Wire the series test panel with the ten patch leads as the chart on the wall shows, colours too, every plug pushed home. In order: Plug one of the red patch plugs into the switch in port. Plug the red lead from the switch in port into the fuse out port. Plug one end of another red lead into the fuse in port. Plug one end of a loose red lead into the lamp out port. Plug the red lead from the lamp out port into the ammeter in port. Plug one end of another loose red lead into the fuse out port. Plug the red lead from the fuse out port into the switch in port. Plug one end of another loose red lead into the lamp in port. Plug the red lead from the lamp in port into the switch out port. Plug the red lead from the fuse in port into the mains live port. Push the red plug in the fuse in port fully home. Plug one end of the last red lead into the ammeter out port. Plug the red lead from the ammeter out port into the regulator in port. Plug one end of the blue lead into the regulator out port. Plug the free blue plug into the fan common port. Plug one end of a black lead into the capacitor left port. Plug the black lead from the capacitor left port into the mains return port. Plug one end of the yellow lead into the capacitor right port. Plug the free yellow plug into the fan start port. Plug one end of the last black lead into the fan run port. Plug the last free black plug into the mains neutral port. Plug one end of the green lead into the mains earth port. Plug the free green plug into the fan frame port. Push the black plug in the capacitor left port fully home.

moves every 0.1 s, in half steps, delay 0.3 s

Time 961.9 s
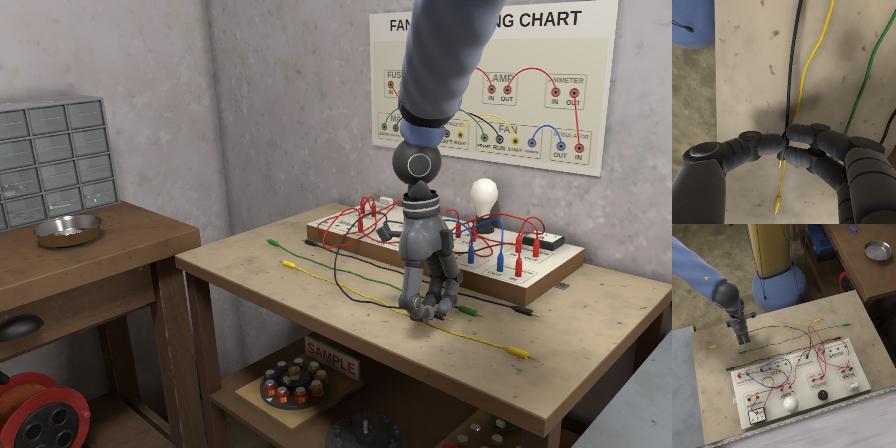C519 R538621472509599493560500580002t500487659i515512659m485512660e533482383

R497480503500492497500
R496464508500482497500
R494454518499470496500e504478507
R492452528498456494500e504472515
R488454536498446494500e504474520
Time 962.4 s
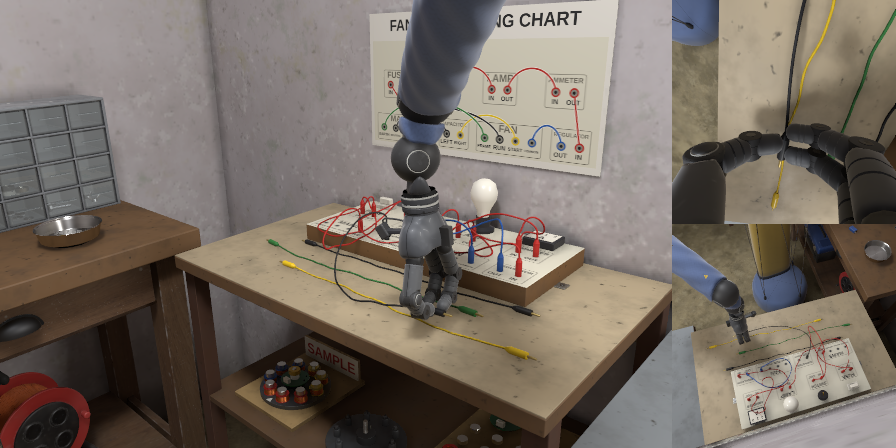C519 R538618473510599494554499584002t500487659i515512659m485512660e533480382

R486456543496438493500
R486458548498436491500
R483464551498436491500
R481466549497436490500e502480522
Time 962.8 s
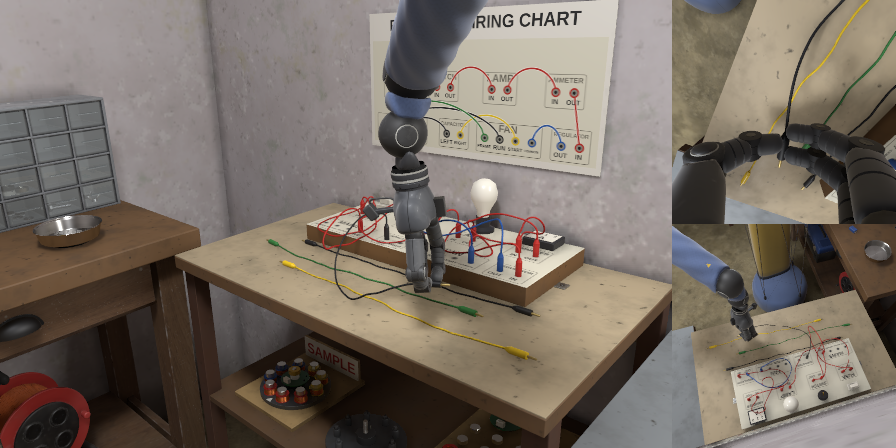C519 R537608481517599498517499599002t500487659i515512659m485512660e534474386

R478470552498436488500e501482523
R478470558500436487500e501482520
R475474557498436486500
R475474557500438484500
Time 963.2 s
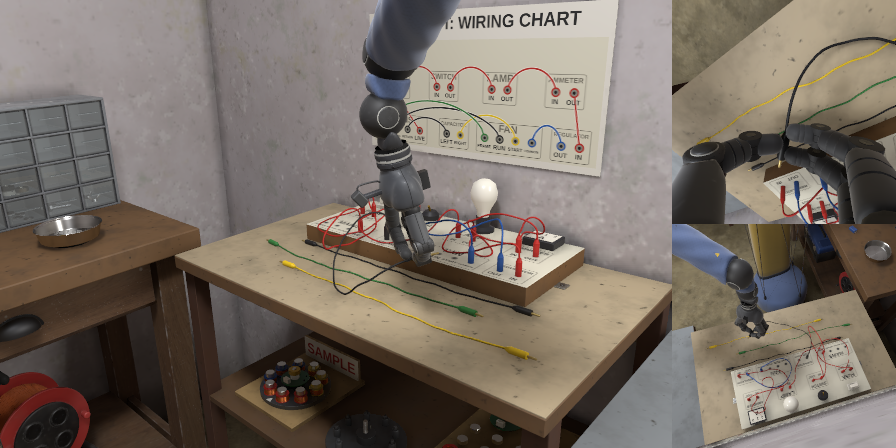C519 R534601493523597507467501594002t500487659i515512659m485512660e534470391

R474476559499438483500
R472478560499440480500e501488523
R472478560500440479500e497490524
R471478561499440477500e498492523
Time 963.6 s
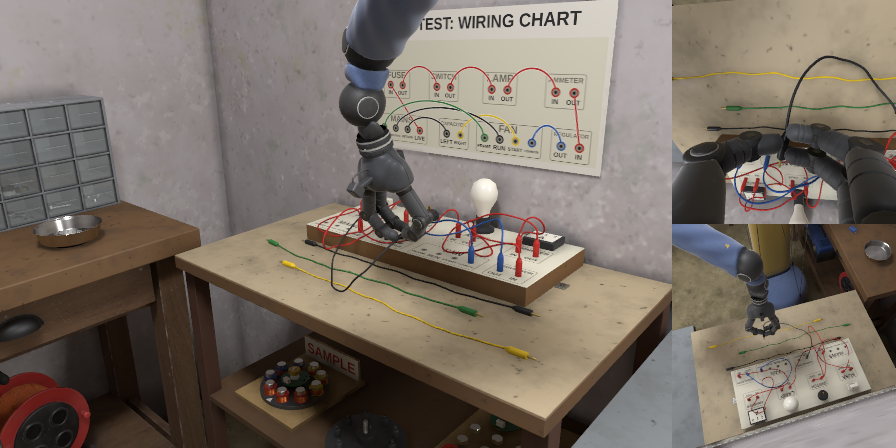C519 R529596506528594518427509567002t500487659i515512659m485512660e534467397

R468482561498440473500e499492527
R469482563498442470500e496492532
R469484563497444469500e497494534
R469484563497446466500e496496535
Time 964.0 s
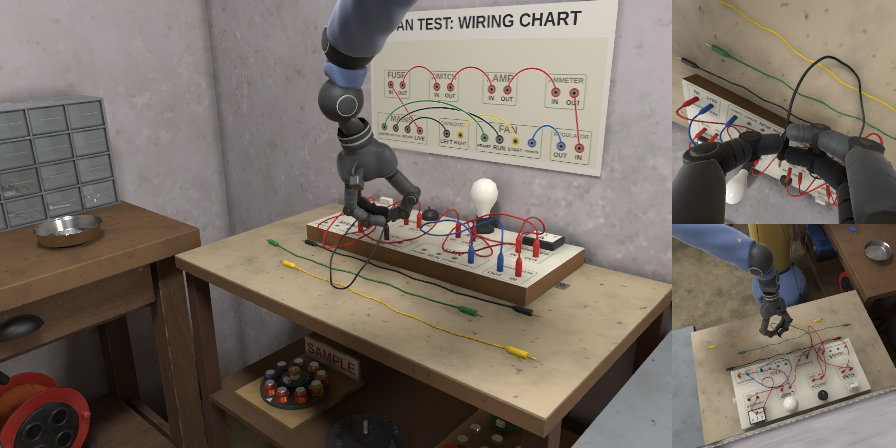C519 R523592520533589531407525527002t500487659i515512659m485512660e533464404

R466486562498448463500e491496542
R466486562496450461500e489492549
R468488561494452458500e487492556
R469490560493454454500
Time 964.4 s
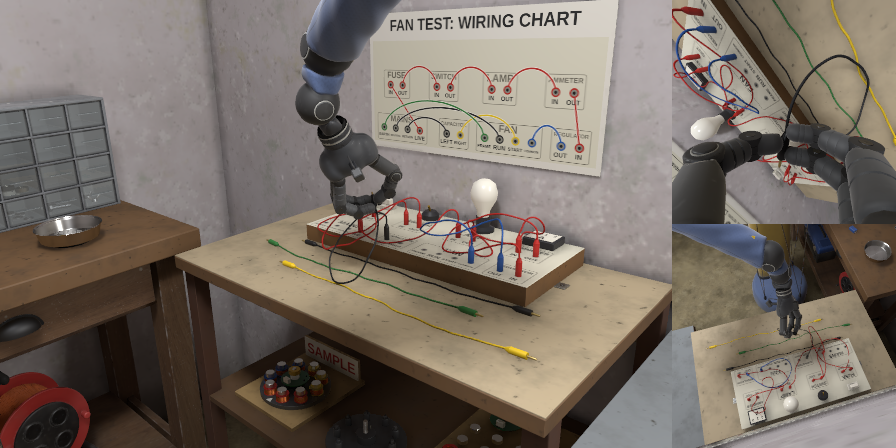C519 R517589535539581544414549487002t500487659i515512659m485512660e532461414

R468492558491456452500e483514551
R469492557489460449500e483520554
R471494553489462447500e478518558
R471496553488466445500e476518565
